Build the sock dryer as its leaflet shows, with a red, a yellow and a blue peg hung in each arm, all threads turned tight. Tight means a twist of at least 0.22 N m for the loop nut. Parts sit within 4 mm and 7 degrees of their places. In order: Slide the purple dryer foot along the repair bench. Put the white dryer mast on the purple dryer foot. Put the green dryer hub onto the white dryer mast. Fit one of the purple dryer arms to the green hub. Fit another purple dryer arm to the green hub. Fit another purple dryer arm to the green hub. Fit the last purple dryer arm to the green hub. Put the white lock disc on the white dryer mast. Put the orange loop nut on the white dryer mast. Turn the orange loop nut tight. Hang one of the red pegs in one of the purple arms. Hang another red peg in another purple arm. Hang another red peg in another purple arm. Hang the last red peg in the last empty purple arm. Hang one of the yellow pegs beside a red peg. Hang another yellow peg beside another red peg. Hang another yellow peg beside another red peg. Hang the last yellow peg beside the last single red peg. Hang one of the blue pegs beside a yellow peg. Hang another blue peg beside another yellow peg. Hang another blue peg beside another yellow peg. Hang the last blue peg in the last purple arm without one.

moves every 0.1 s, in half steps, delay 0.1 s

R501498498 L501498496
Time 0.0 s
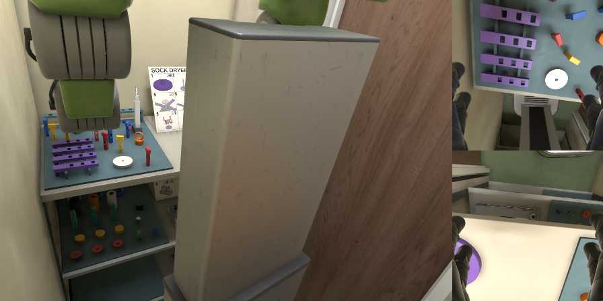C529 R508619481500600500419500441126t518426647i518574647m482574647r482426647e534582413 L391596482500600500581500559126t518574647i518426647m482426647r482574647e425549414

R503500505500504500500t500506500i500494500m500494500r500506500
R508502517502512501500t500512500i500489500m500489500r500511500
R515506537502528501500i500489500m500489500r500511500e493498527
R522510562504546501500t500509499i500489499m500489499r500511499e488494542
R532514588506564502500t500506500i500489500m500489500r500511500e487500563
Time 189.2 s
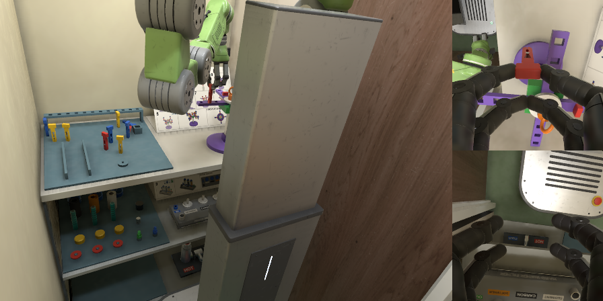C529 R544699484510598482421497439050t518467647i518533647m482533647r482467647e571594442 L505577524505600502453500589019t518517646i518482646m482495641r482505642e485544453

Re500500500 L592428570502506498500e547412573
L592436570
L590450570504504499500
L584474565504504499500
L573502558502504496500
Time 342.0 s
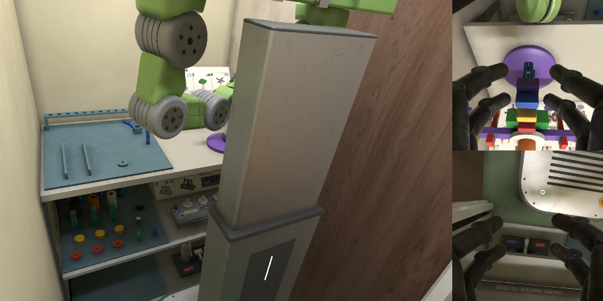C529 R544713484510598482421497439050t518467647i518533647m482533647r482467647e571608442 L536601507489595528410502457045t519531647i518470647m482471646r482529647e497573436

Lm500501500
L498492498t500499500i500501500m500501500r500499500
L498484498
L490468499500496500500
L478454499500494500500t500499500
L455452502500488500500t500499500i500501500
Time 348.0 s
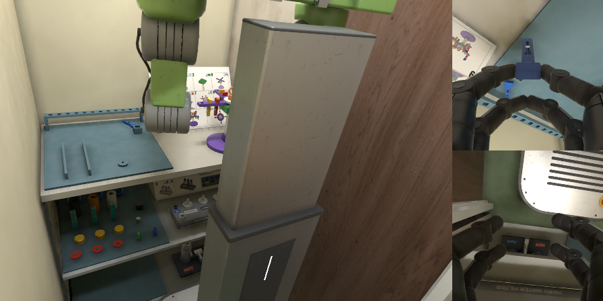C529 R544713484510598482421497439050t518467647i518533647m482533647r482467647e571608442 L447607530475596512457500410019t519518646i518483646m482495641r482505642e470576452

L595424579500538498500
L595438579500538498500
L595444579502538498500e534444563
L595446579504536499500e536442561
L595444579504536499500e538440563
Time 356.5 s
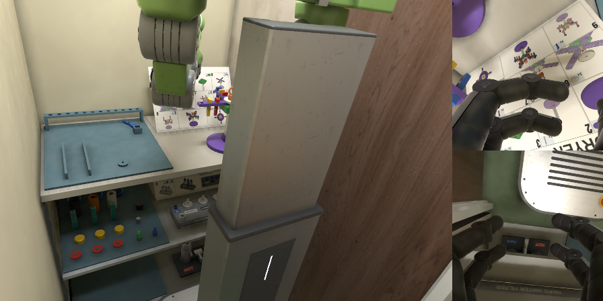C529 R544713484510598482421496439050t518467647i518533647m482533647r482467647e570607442 L467594558504598518403500525053t519592637i518523607m482523607r482589638e468555472

L379518438487568506500i500500495m500499495
L381532438489568507500i500499495m500499495
L381550440491568507500i500499496m500499496
L383564440493568509500i500499496m500499496
L387580441493564511500
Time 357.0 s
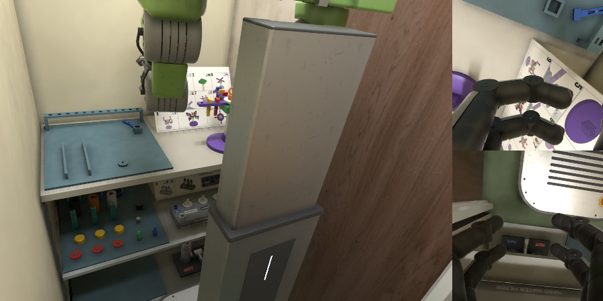C529 R544713484510598482421497439050t518467647i518533647m482533647r482467647e571607442 L435603542506600506436500576054t519592637i518522600m482522599r482592637e454554466

L398588446495560509500
L417590455497548508500
L438588466499536508500
L464586479499522506500
L485582490499510504500
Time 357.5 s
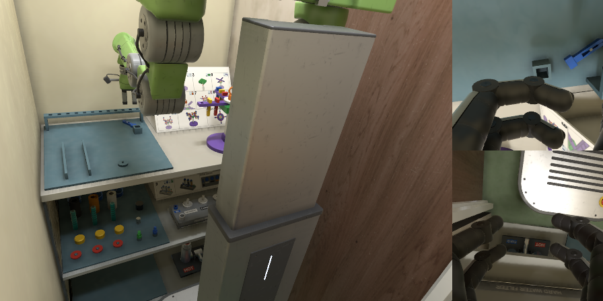C529 R544713484510598482421497439050t518467647i518533647m482533647r482467647e571607442 L414624531502600500472500596054t519592637i518522598m482521597r482592637e448560462

L496572498
L500558500
L502538500502500502500
L502522500
L502508498
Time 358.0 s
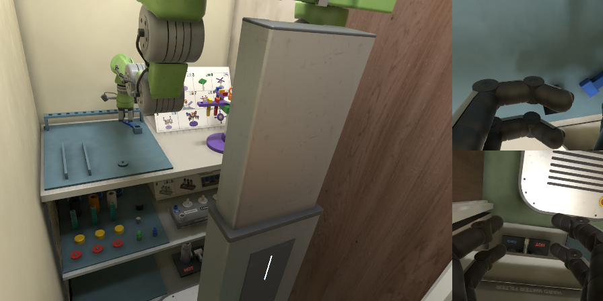C529 R544713484510598482421497439050t518467647i518533647m482533647r482467647e571607442 L411642530500600499477501597054t519592637i518522598m482521597r482592637e447568463

L502502498
hold
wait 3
L502498498
L502496500
hold
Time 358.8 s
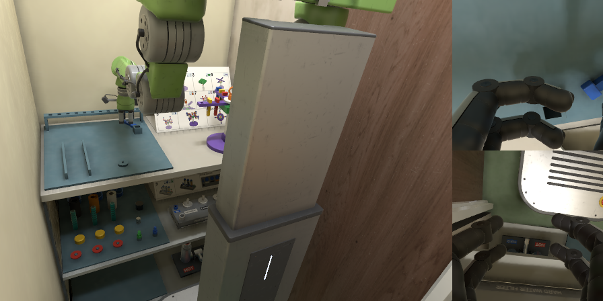C529 R544713484510598482421497439050t518467647i518533647m482533647r482467647e571607442 L411643530500600500477500597054t519592637i518522598m482521597r482592637e447568463

L502498498
hold
hold
L504510499
L506522497
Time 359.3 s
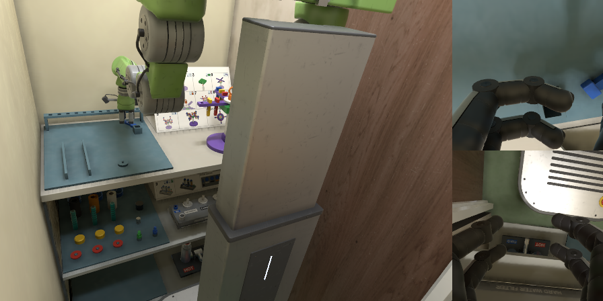C529 R544713484510598482421497439050t518467647i518533647m482533647r482467647e571607442 L412643531500600500477500597054t519592637i518522598m482521597r482592637e447568463

L506526497
L502520498
L500516498
L500510498
hold
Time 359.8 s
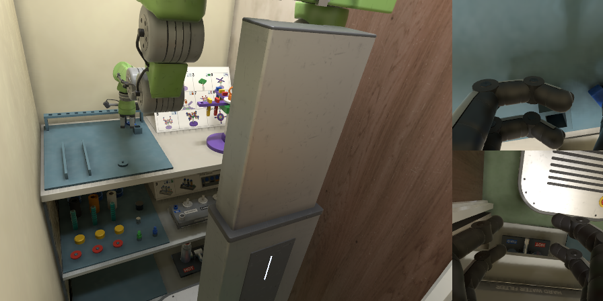C529 R544713484510598482421497439050t518467647i518533647m482533647r482467647e571607442 L412649530500600500477500597054t519592637i518522598m482521597r482592637e447570463

L502500498
hold
hold
hold
hold
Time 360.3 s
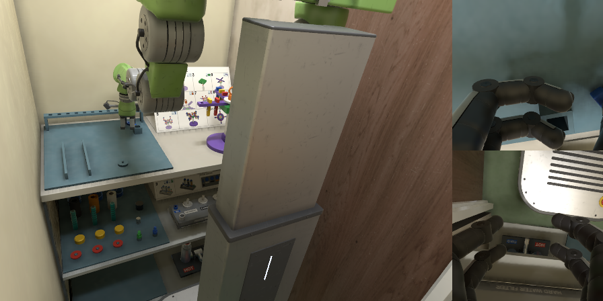C529 R544713484510598482421497439050t518467647i518533647m482533647r482467647e571607442 L412649530500600500477500597054t519592637i518522598m482521597r482592637e447571463

L500500498
hold
hold
L499500494
L497500492r500501500
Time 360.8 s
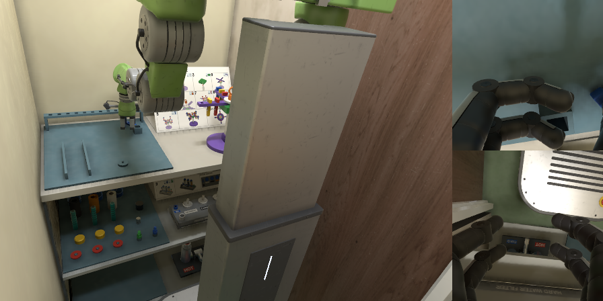C529 R544713484510598482421497439050t518467647i518533647m482533647r482467647e571607442 L412649530500600500477500597054t519592637i518522598m482521597r482593637e447571463

L492500487
L488500482r500499500
L485500476r500504496
L483500474r500505495
L480502471r500504496
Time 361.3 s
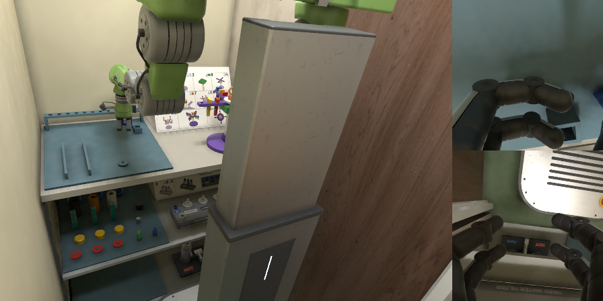C529 R544713484510598482421497439050t518467647i518533647m482533647r482467647e571607442 L409650526500600500477500597054t519592637i518522598m482521597r482596634e446572460

L480502471r500498501
L480502471r500495504
L480502471
L480502471
L482504469
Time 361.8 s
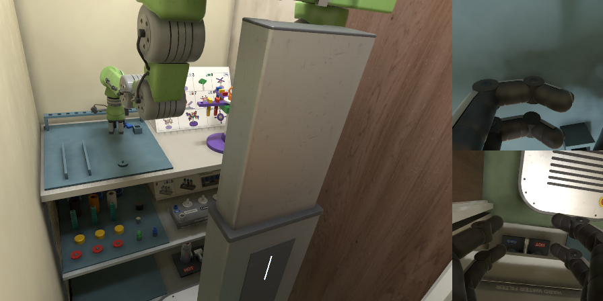C529 R544713484510598482421497439050t518467647i518533647m482533647r482467647e571607442 L403651519500600500477500597054t519592637i518522598m482521597r482593636e445574455

L482504471
L480502471
L480504471
L481504473
L483504476
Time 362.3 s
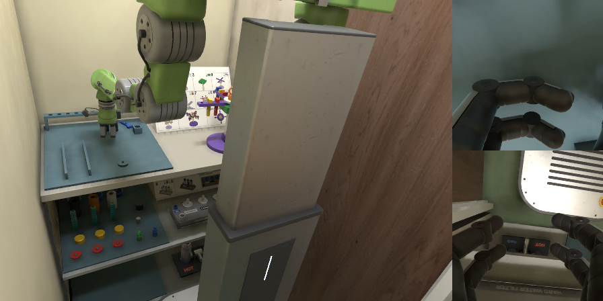C529 R544713484510598482421497439050t518467647i518533647m482533647r482467647e571607442 L398652511500600500477500597054t519592637i518522598m482521597r482593636e444575451

L486502480
L492502485
L495502489500500500500
L499502494t499498501
Lt499497502r500499501
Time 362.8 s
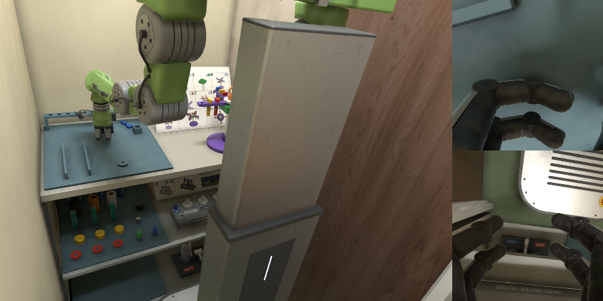C529 R544713484510598482421497439050t518467647i518533647m482533647r482467647e571607442 L395653508500600500477500597055t519592636i518522598m482521597r482593636e443576449

Lt499495503r500498502
Lt500494504r500497503
L502498498t501493504r500496503
L502488498t502492504
L502478496t502494503r500503498
L500480498t500507496r500502498
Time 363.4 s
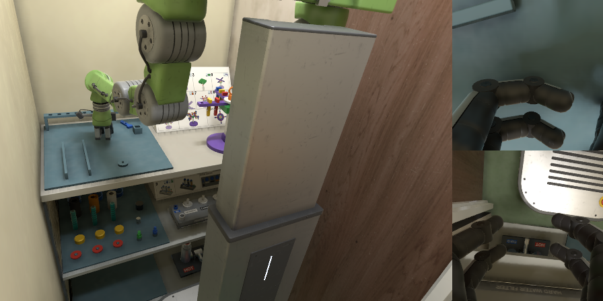C529 R544713484510598482421497439050t518467647i518533647m482533647r482467647e570607442 L395651508500600500477500597048t519585640i518522598m482521597r482590639e443576448

Lt499509495
Lt499507496r500501499
Lr500500499
hold
L502496498t500480510i500480533m500480534r500477510
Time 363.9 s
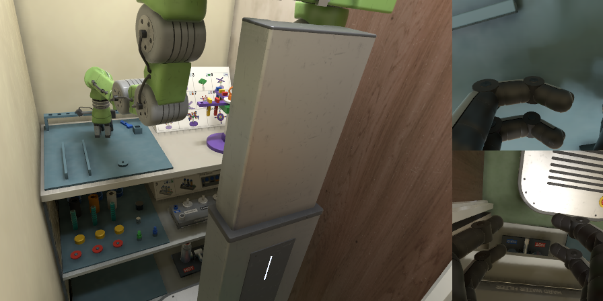C529 R544713484510598482421497439050t518467647i518533647m482533647r482467647e571607442 L395650508500600500477500597055t519592636i518522598m482521597r482592637e443575449

L502490498t500472510i500448549m500449549r500473510
L502480500500502502500t500473508r500473508
L503472504499504506500r500482502
L507470509498510512500t500493500r500487500
L512474520499520522500r500487500
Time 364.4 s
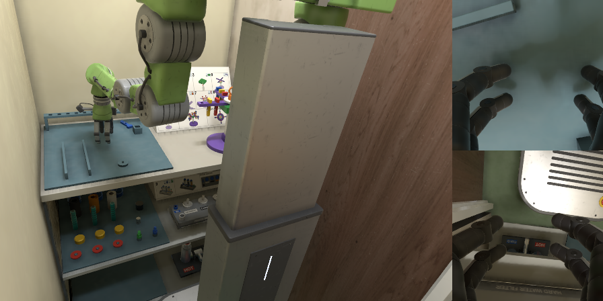C529 R544713484510598482421497439050t518467647i518533647m482533647r482467647e571607442 L396645509496600500481499598075t519562647i518471647m482472646r482559646e445574448

L517480528500530534500t500496500r500487500
L519480537504540545500t500492500r500487501
L523478543507546551500t500487500r500487500
L524478545511548554500t500483500r500488500
L523478543516546550500t500484500r500488500
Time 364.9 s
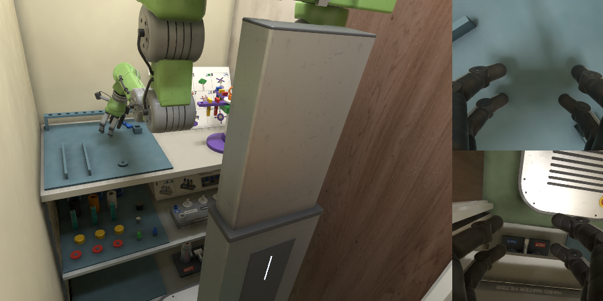C529 R544713484510598482421497439050t518467647i518533647m482533647r482467647e571607442 L399639520459590512518495598062t519548647i518470647m482471646r482541646e459580443

L519482537519540543500t500488500r500489500
L513486528516532534500t500488500r500495500
L508492517511522524500t500495500r500495500
L505496509508514513500t500495500
L503498504t500497499i500504499m500503500r500495499
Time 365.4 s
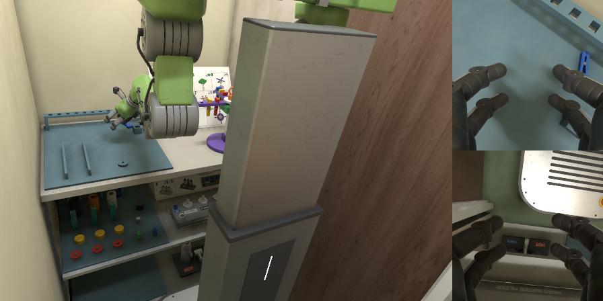C529 R544713484510598482421497439050t518467647i518533647m482533647r482467647e570607442 L402635527443575534543492590047t519533647i518470647m482471646r482531647e465586434

Lt500499500i500501500m500499501r500499500
Lt500498500i500499500
Li500498500
L500498500m500499500
L503498508501504504500
L509498521503508510500
L517498542502514516500
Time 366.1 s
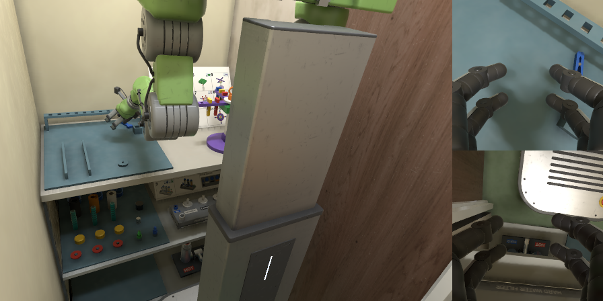C529 R544713484510598482421497439050t518467647i518533647m482533647r482467647e570607442 L403635529442572537547492588044t519530647i518470646m482470647r482529647e466587434

L523498557503518523500
L526500566507522525500
L526504562507520523500
L518512545506516517500
L511518526505510511500
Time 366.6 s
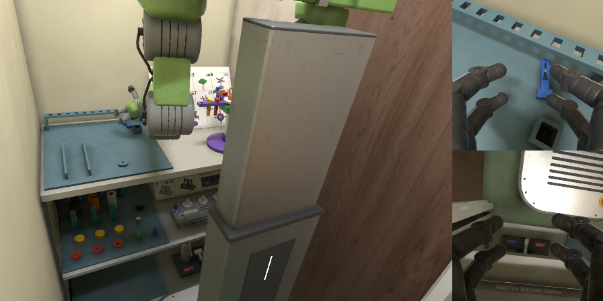C529 R544713484510598482421497439050t518467647i518533647m482533647r482467647e571607442 L408635545436559549561499580044t519530647i518470646m482470647r482530647e467589440

L505520509
L502512500502502502500
L500506498
hold
hold
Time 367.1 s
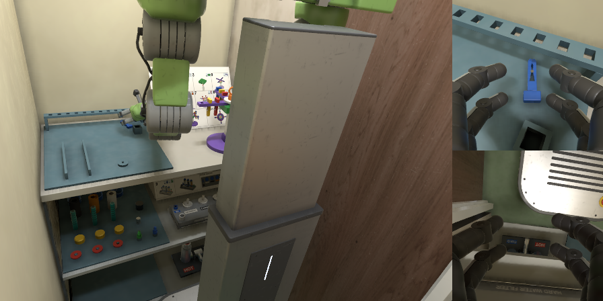C529 R544713484510598482421497439050t518467647i518533647m482533647r482467647e571607442 L409639547436556552563500578044t519530647i518470646m482470647r482530647e467590441

L497518508
L494536517
L494538517
L494524511
L498512504
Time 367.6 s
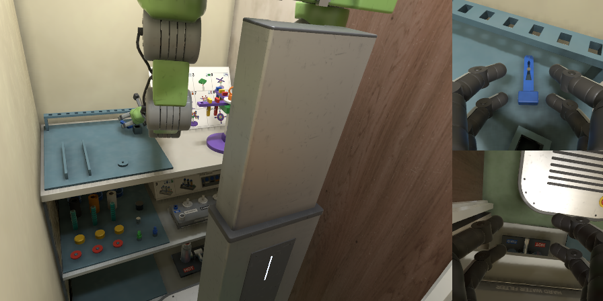C529 R544713484510598482421497439050t518467647i518533647m482533647r482467647e570607442 L408645551436556552563500578044t519530647i518470646m482470647r482530647e466590446

hold
hold
hold
Lr500501500
hold
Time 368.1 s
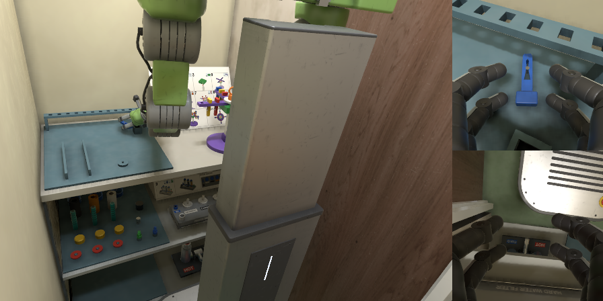C529 R544713484510598482421497439050t518467647i518533647m482533647r482467647e571607442 L408646551436556552563500578044t519530647i518470646m482470647r482530647e466590446

L500498498
L500496498
hold
L500496500
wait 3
L500498498502500498500
L500500498504500497500
hold
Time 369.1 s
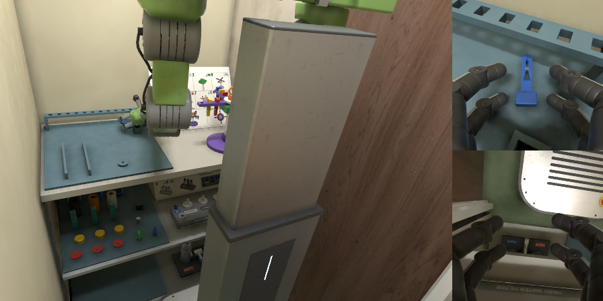C529 R544713484510598482421497439050t518467647i518533647m482533647r482467647e571607442 L408646551436556553563499578044t519530647i518470646m482470647r482530646e466590446

hold
hold
hold
L501500496
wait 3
L501500496503500506500
L502500496508500513500
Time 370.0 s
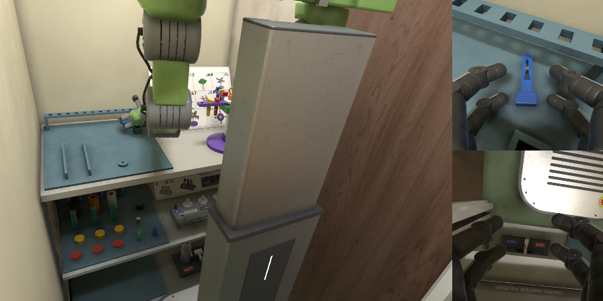C529 R544713484510598482421497439050t518467647i518533647m482533647r482467647e570607442 L408646551436555554563498578044t519530647i518470646m482470647r482530646e466591445

L502500496510500515500
L502500498508500513500
L502500498
hold
hold
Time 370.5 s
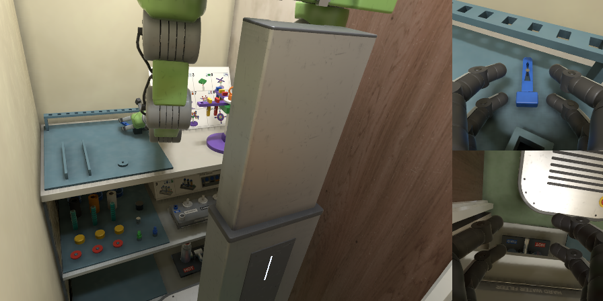C529 R544713484510598482421497439050t518467647i518533647m482533647r482467647e570607442 L408646551431546556563500577044t519530647i518470646m482470647r482530646e467594443

hold
hold
hold
L500496498
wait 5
L500496500
hold
hold
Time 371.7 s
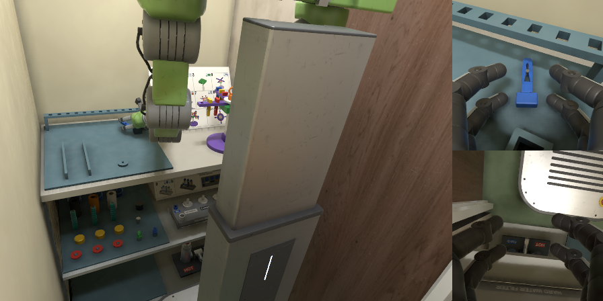C529 R544713484510598482421497439050t518467647i518533647m482533647r482467647e570607442 L408646551431546556563500577044t519530647i518470646m482470647r482530646e467594443

hold
Lm500508502r500493502
hold
Lm500508501r500492501
Lm500511499r500490499
Lm500512498r500489499
Lr500489499
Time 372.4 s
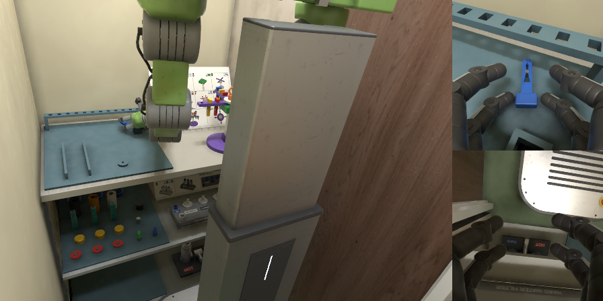C529 R544713484510598482421497439050t518467647i518533647m482533647r482467647e570607442 L408646551431546556563500577044t519530647i518470646m482480648r482521648e467594443

Lm500512498r500489499
Lm500513497r500488497
hold
hold
L501494496
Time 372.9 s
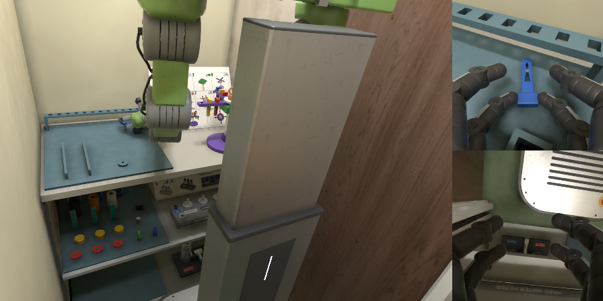C529 R544713484510598482421497439050t518467647i518533647m482533647r482467647e570607442 L408646551431546556563500577044t519530647i518470646m482482649r482519649e467594443

L501488492
L504480484
L507474477
L510462471
L511454465
